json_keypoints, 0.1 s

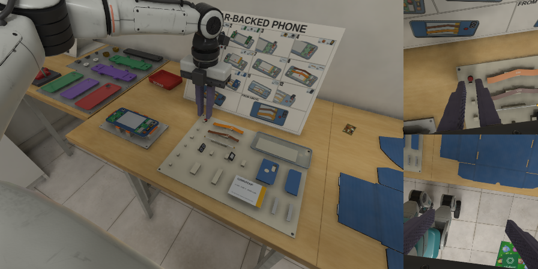R 279 -304 1199, 0 0 -100, 0 -100 0, 128. L 567 253 893, 0 0 -100, 1 -100 0, 18. Base. Head 28 46. Camera 141 38 1286, 61 33 -72, 47 -88 0
{"right": {"points": [279.1, -304.4, 1319.2, 279.2, -230.4, 1199.2, 279.1, -378.4, 1199.2]}, "left": {"points": [566.8, 253.2, 1013.0, 567.2, 234.1, 893.0, 567.0, 272.1, 893.0]}, "base": [0.0, 0.0, 0.000], "head": [0.489, 0.801]}

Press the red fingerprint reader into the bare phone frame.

{"left": {"points": [574.8, 252.9, 1020.0, 575.1, 231.9, 900.0, 575.2, 273.9, 900.0]}, "base": [0.1, 0.0, 0.000]}
